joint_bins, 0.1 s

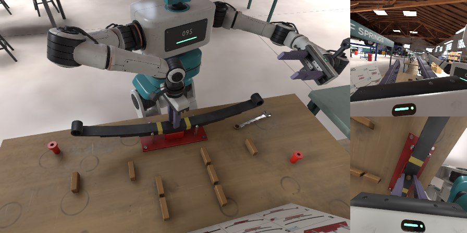R joints 127 45 -125 128 -73 68 165, 343 -178 88, -1 3 -100, -100 5 1, 28. L joints 81 40 -71 65 0 73 -68, 546 82 392, -13 -96 25, -94 20 27, 62. Torso joints 345. Base. Camera 795 -484 743, -54 37 -75, 54 84 3

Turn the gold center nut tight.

125 129 131 127 125 132 95 55 128 128 128 128 128 128 128 125 128 128 128 128
